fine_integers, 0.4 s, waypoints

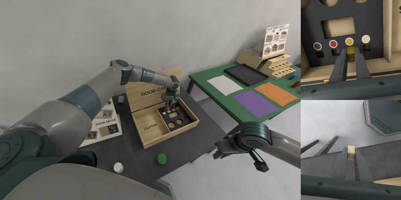R 402 -238 148, 0 0 -100, -43 90 0, 17. L 685 99 57, 0 0 -100, -71 71 0, 17. Base. Head 22 48. Camera 130 28 752, 62 25 -75, 38 -93 0
40206,-23827,14797,6928,-30637,78,1705,68548,9902,5737,-12058,29003,31,1704,0,0,0,3848,8370

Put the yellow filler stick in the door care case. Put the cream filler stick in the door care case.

40213,-23815,14801,6922,-30642,87,1234,68597,9897,4715,-12035,28998,3,1227,-11,15,-2,3834,8369
